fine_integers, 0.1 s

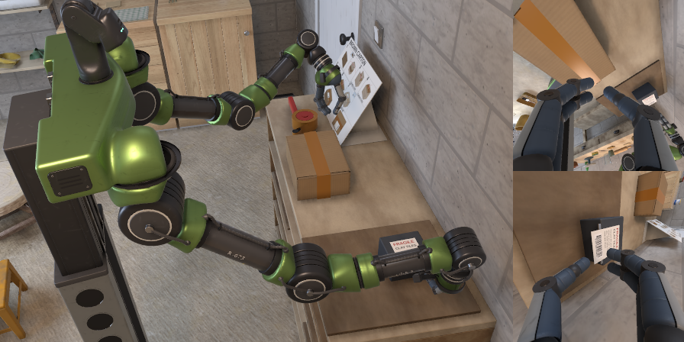R 715 -246 145, 7 75 -65, 6 65 76, 24, tips 0 -21 146, 12 20 146, -12 20 146. L 713 374 278, -4 -32 -95, 63 -74 23, 14, tips 0 16 145, 12 -15 146, -12 -15 146. Base. Camera 112 -995 1193, 18 77 -61, 95 -29 -8
71451,-24640,14468,1316,28150,12878,2393,0,-2109,14563,1152,2007,14610,-1151,1981,14624,71283,37366,27845,26788,9352,-2056,1380,0,1597,14537,1151,-1484,14620,-1152,-1503,14616,0,0,0

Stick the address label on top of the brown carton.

71523,-25312,14355,1722,27987,12983,2407,0,-2056,14484,1151,2038,14618,-1151,2001,14613,67903,42906,23033,26515,9736,-145,1406,0,1643,14556,1152,-1520,14632,-1152,-1486,14581,-3,-6,-1
